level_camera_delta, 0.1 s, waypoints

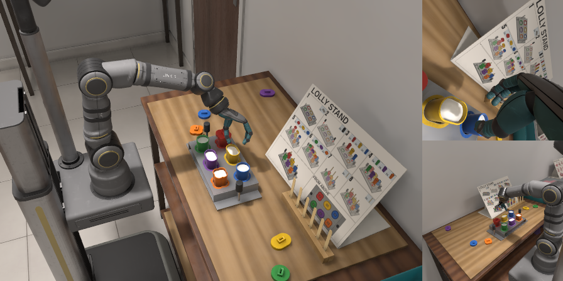R 77 896 988, 2 93 -37, 100 -3 -5, 37, tips 12 16 105, 20 66 105, 6 64 105. Base. Camera 1046, 0 67 74, 100 0 0

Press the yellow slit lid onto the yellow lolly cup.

R535506412511530499496t500501500i500496500m500497500 B500499500
